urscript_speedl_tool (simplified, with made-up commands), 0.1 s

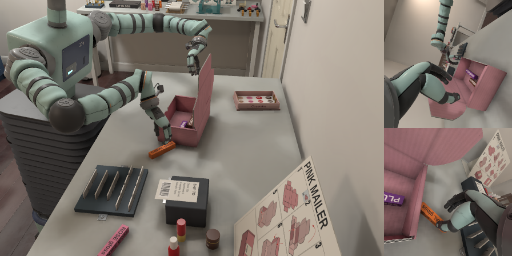R -97 659 906, -7 99 7, 65 10 -75, 34, tips 13 16 105, 18 63 105, 3 63 105. L 22 555 1214, 18 87 -46, 44 34 83, 34, tips 13 -16 105, 18 -63 106, 4 -62 106. Base. Camera 726, 1 56 83, 100 -1 0

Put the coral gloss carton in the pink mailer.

right: speedl(in_tool([0.000, 0.010, 0.098, 0.00, 0.00, 0.00]), a=5)
right: rq_move(146)
right: set_thumb([0.000, 0.000, 0.000])
right: set_index([0.000, 0.000, 0.000])
right: set_middle([0.000, 0.000, 0.000])
left: speedl(in_tool([0.000, 0.000, 0.000, 0.00, 0.00, 0.00]), a=5)
left: rq_move(145)
left: set_thumb([0.000, 0.000, 0.000])
left: set_index([0.000, 0.000, 0.000])
left: set_middle([0.000, 0.000, 0.000])
set_base([0.000, 0.000, 0.00])
